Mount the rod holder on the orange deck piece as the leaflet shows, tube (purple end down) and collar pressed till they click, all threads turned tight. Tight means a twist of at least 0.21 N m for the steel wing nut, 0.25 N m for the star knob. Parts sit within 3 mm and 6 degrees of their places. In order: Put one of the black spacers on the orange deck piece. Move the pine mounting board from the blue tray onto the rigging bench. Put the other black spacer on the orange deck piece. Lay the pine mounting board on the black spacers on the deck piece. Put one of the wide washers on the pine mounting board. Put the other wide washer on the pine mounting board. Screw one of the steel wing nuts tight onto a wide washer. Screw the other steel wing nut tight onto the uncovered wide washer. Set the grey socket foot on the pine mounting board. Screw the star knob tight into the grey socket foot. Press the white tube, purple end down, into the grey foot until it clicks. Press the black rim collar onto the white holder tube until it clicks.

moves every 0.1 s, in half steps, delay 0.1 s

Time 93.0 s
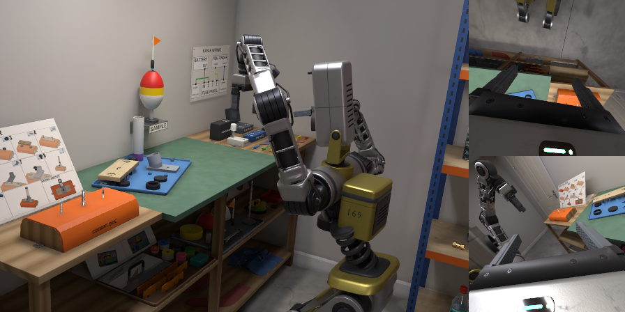C516 R569591712412507453459537583110e652649752 L515585645500600500445500416110e530565583

hold
R500496500 L500496500
R500486500e500486500 L500486500e500486500
R500470500e500472500 L500472500e499468498
R500458500e500458500 L500458500e500458500
R500450500e503448500 L500448500e501456504
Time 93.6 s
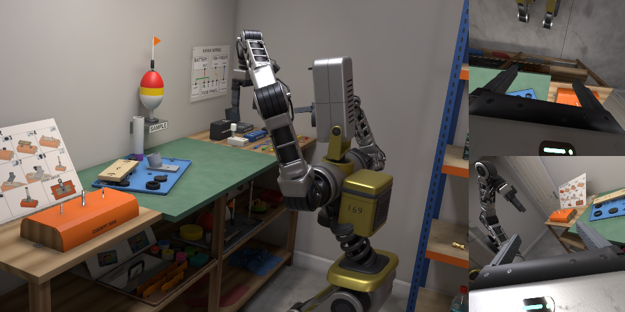C516 R569586712412507453459537583110e652645752 L515581645500600500445500416110e530562584

R500448500e503446500 L500448500e505454506
R500456500e500454500 L500456500e503456503
R500460500e500462500 L500460500e499460498
R500460500e500460500 L500460500e500460500
R500460500e500460500 L500460500e500460500
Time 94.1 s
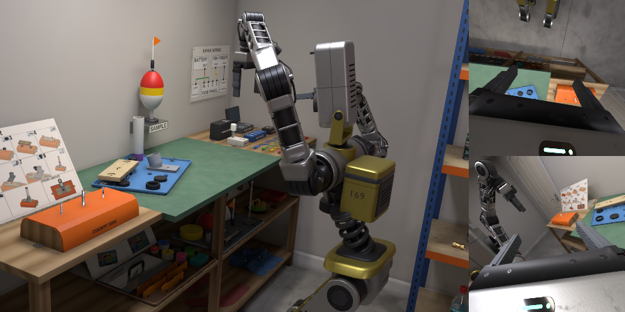C516 R569573712412507453459537583110e653632752 L515567645500600500445500416110e530550584

R500460500e500460500 L500460500e499460498
R500460500e500460500 L500460500e499460498
R500460500e500460500 L500460500e502458499
R500464500e497466500 L500464500e497460497
R500476500e494480500 L500476500e496466493
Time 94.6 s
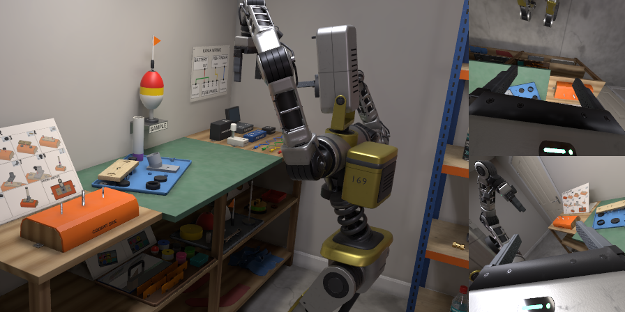C516 R569562712412507453459537583110e653621752 L515556645500600500445500416110e530538584

R500490500 L500490500
hold
hold
hold
L500500500
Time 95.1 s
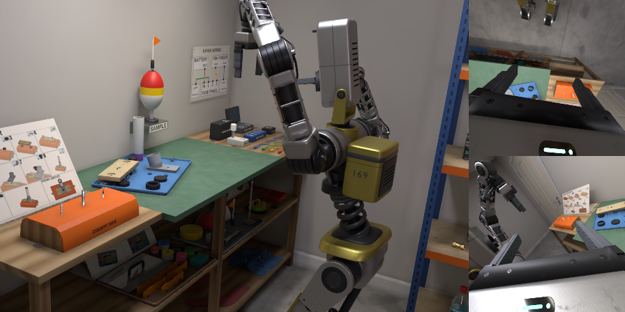C516 R569560712412507453459537583110e652618752 L515554645500600500445500416110e530534583

hold
B500500505
B500500513
B500500523
R499500498 B500500533
B500500542
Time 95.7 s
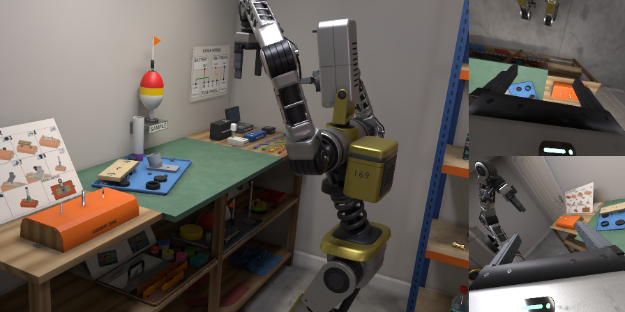C516 R564560710415507448453537580110e644618755 L514554639500600500451500413110e533534579

B500500549
L500500497 B500500556
B500500563
R499500498 B500500568
B500500572
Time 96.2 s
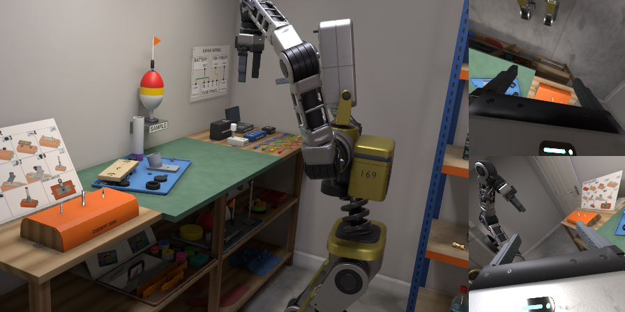C516 R550560701427507432438537570110e623618761 L515554622500600500469500405110e544534568

B500500576
R500498500 B500500578
B500500579
B500500579
R500500500 B500500578
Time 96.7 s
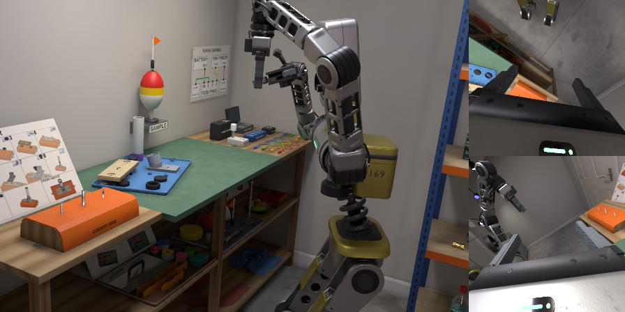C516 R532560683451507413421537548110e585617762 L522554598500600500498500400110e565534555

B500500575
B500500571
B500500567
B500500562
B500500555
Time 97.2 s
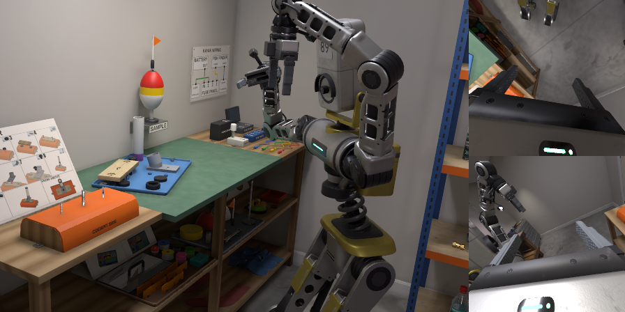C516 R520560661478507403410537523110e543617750 L536554576500600500528500404110e593534548

B500500547
R500500503 B500500538
B500500530
L498500501 B500500521
B500500511
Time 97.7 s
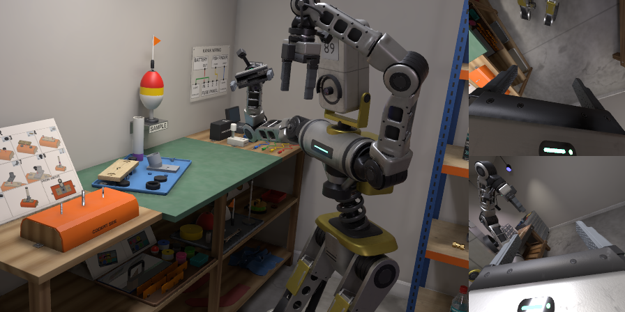C516 R517560650492507401407537510110e528618742 L544554568500600500541500409110e604534548

R501500502 L498500501 B502500502
B510500494
B521500487
B533499481
B543499475
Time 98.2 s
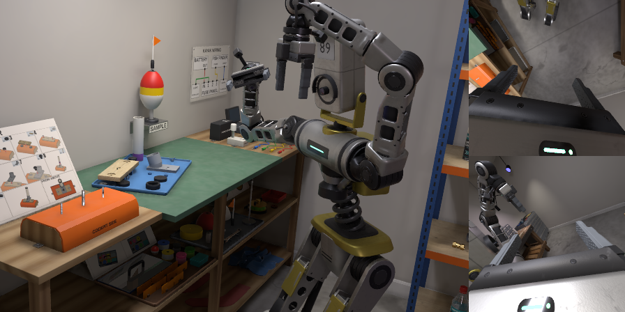C516 R512560650490507401408536512110e525618741 L538554567500600500539500408110e599534546

L496500501 B551499470
B557498466
B562498463
R497500503 B564498461
R498500501 B564498461
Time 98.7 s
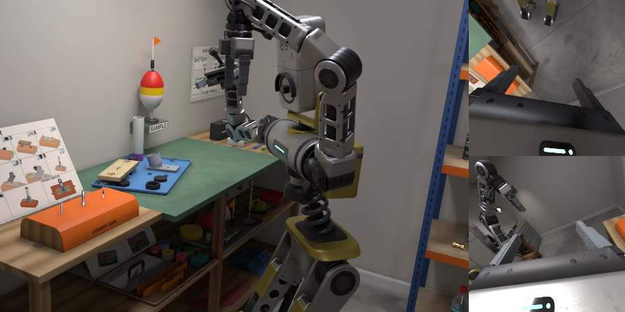C516 R486560650477507403410537524110e512618738 L501554565500600500527500404110e561534536

B562498463
B557498466
B550498470
B542499475
B533499480
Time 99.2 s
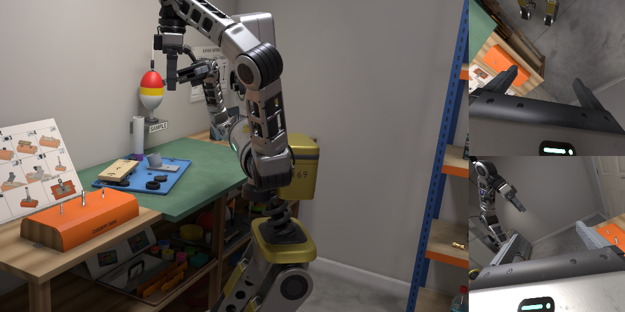C516 R459560653465507407414537535110e496618738 L462554567500600500514500401110e518534531

B522500487
B510500494
hold
hold
R500500500 L502500499
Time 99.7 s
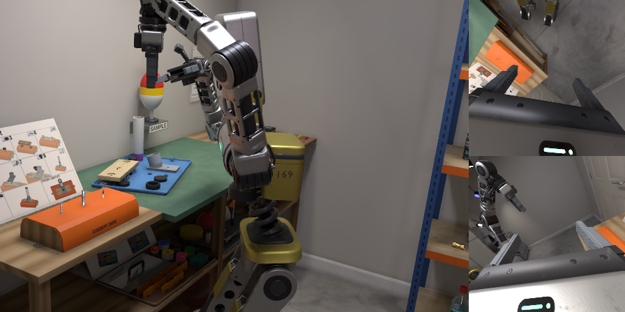C516 R453560655462507408415537538110e491618738 L454554569500600500511500401110e504534531

hold
hold
hold
R500498503498494501500
R500496506497488500500
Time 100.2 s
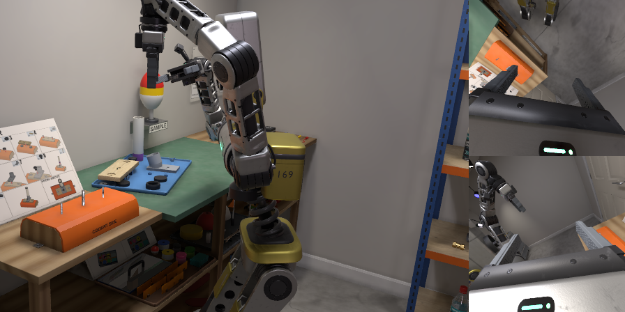C516 R453560655463506407414536536110e491618738 L453554568500600500511500401110e504534530

R501500507496478501500
R501504507496472501500
R501504510494468500500
R501500513494466500460
R499490514494466500460
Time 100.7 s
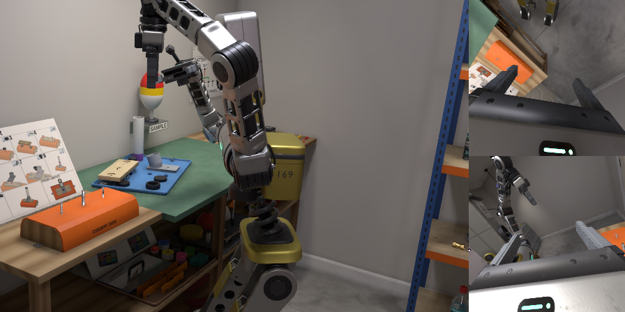C516 R453560657486502401408537514109e489620737 L453554568500600500511500401110e504534530

R499480517494468500471
R499464523496476498500
R498452525499484498500
R500450524502496499500e545410521
R500454518503508497500e578396517
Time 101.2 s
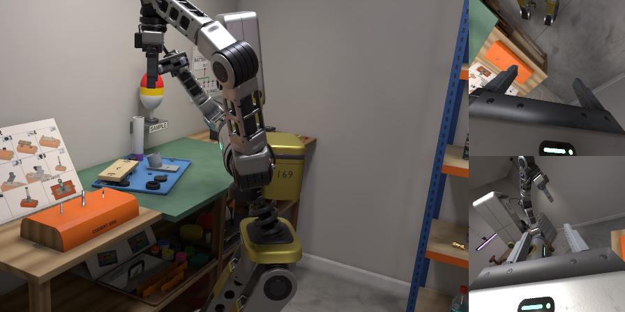C516 R452551663509499400408538492066e489608739 L453554568500600500511500401110e504534530

R499456514504512499500e576402505
R499454514506514500500
R499452514507522499500
R502450517509530498500
R503454516509534498500
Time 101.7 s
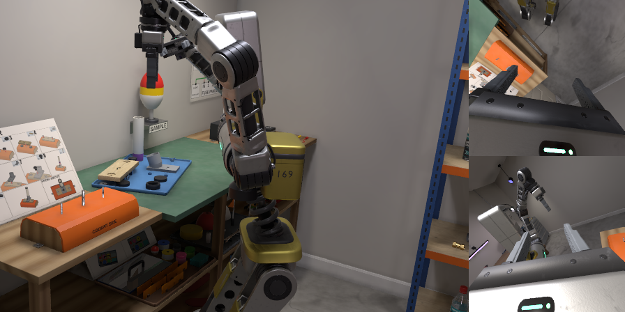C516 R453537668490506401409539512066e508583739 L453554568500600500511500401110e504534530

R502462514509536498500
R502470514510536496500
R503474513507534496500
R504478510507532496500
R504484510507528496500
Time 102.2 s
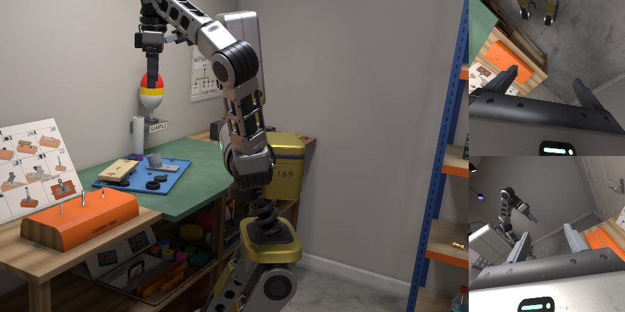C516 R454529672461514409418540541066e519576736 L453554568500600500511500401110e504534530

R502488509505522496500
R502492506503516497500
hold
hold
hold
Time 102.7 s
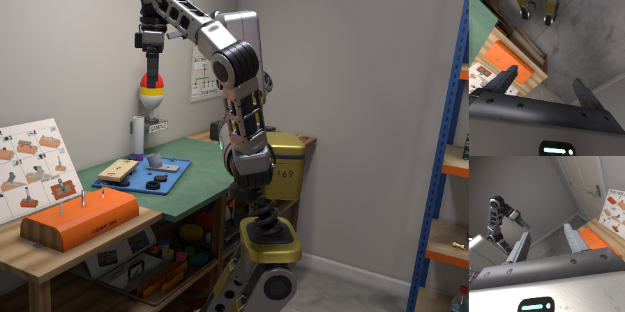C516 R454526673448518417426540555066e528571732 L453554568500600500511500401110e504534530

R502506514505502496500
R507516529509506492500
R520536544512506489500
R535558555517504486500e528528502
R541574559518502484500e530536503
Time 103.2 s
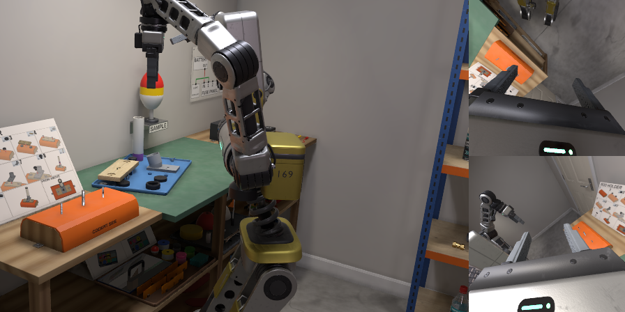C516 R458534682447530421432541561066e532575732 L453554568500600500511500401110e504534530

R541582559521500484500e525540504
R537588558522500483500e524540503
R532590557524500485500e527540500
R525592558524500487500e526536499
R516594558524502487500
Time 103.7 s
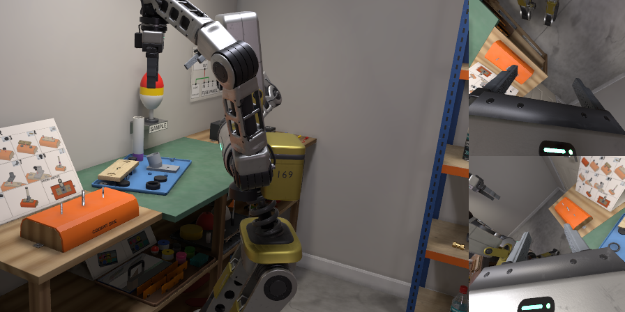C516 R468556697452549428437537568066e538584733 L453554568500600500511500401110e504534530

R503596558525506489500
R495596558525508489500
R485594556523512490500
R475594554522514492500
R467592550520518493500
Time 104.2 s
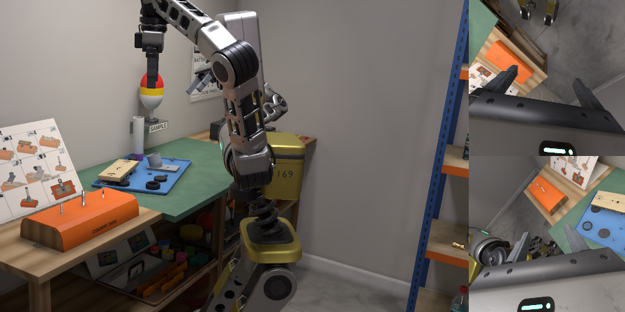C516 R466585714452569446447527581066e545594731 L453554568500600500511500401110e504534530

R460590548519520494500
R456590547519524494500
R453588544517526495500
R451588541514528495500
R451590538513532497500
